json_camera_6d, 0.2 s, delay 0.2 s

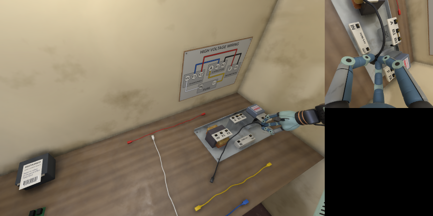R 525 86 770, -37 27 89, 42 -80 42, 4, tips 0 -20 145, 4 2 146, -5 2 147. Base. Head 3 44. Camera 744, 0 -72 -70
{"arm": {"position": [0.525, 0.086, 0.770], "rotation": [-0.826, -0.534, -0.180, 0.425, -0.800, 0.424], "gripper": 0.004, "thumb": [0.000, -0.020, 0.145], "index": [0.004, 0.002, 0.146], "middle": [-0.005, 0.002, 0.147]}, "base": [0.000, 0.000, 0.000], "head": [0.053, 0.769]}

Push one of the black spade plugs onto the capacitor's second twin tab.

{"arm": {"position": [0.506, 0.053, 0.778], "rotation": [-0.652, -0.721, -0.237, 0.635, -0.689, 0.349], "gripper": 0.053, "thumb": [0.000, 0.016, 0.120], "index": [-0.037, -0.022, 0.093], "middle": [0.038, -0.022, 0.091]}, "base": [0.000, 0.000, 0.000], "head": [0.055, 0.771]}
